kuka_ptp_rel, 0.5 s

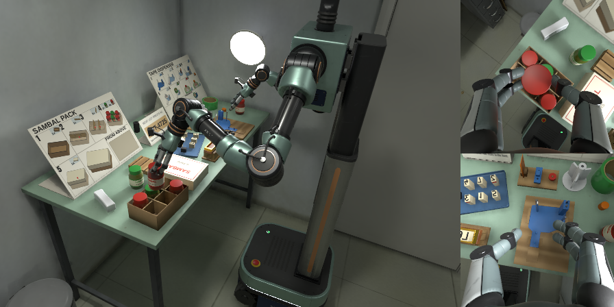R joints -13 17 129 16 -79 93, 458 -261 150, 57 8 -82, 14 -99 0, 50, tips 0 -34 145, 12 33 147, -12 33 146. L joints -3 52 120 31 -89 143, 476 446 202, 40 25 -88, 53 -85 -1, 39, tips 0 28 145, 12 -27 146, -12 -28 146. Torso joints 756. Base. Camera -57 1219 847, 28 -80 -54, -93 -36 6

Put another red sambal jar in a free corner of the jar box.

R: GRIP(49.9)
L: PTP_REL {A1 -6.68, A2 12.52, A3 -3.74, A4 6.16, A5 7.29, A6 14.39}
L: GRIP(24.7)
